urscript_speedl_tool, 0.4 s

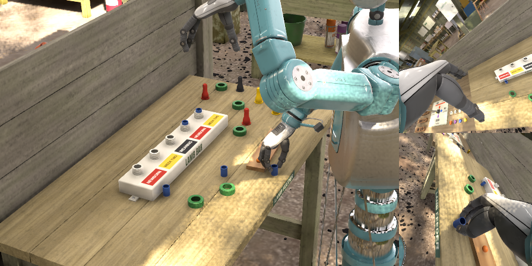R 207 1055 1687, 0 100 0, -92 0 -38, 17, tips 15 31 124, 24 65 125, 6 61 125. L 15 557 1431, 0 100 0, 99 0 -16, 96, tips 15 12 123, 21 -106 124, 4 -106 125. Base. Camera 1087, -1 48 87, 100 2 0

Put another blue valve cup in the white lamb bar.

speedl(in_tool([-0.008, 0.007, -0.031, 0.00, 0.00, 0.00]), a=5) # right
rq_move(253) # right
set_thumb([0.000, 0.018, -0.002]) # right
set_index([-0.002, -0.014, -0.002]) # right
set_middle([0.000, 0.002, -0.004]) # right
speedl(in_tool([0.000, 0.000, 0.000, 0.00, 0.00, 0.00]), a=5) # left
rq_move(0) # left
set_thumb([0.000, 0.000, 0.000]) # left
set_index([0.000, 0.000, 0.000]) # left
set_middle([0.000, 0.000, 0.000]) # left
set_base([0.000, 0.000, 0.000])
